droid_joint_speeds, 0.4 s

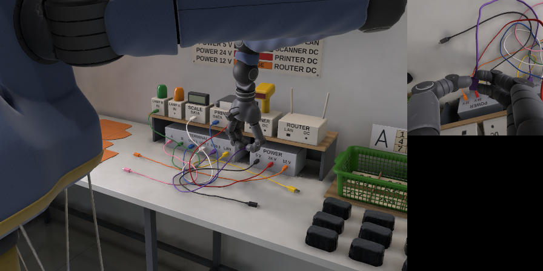R joints 100 59 -115 121 -70 -10 85, 653 -359 147, 13 0 -99, 43 90 6, 7, tips 0 -18 159, 15 11 160, -15 14 161. Torso joints 781. Base. Camera -550 -763 662, 85 39 -35, 42 -91 0

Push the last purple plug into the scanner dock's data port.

[0.05, -0.18, 0.08, -0.20, 0.00, 0.22, -0.68, 1.00, 0.000, 0.000, 0.000, 0.000, 0.000, 0.000, 0.000, 0.000, 0.000, 0.000, 0.000, 0.000, 0.000]
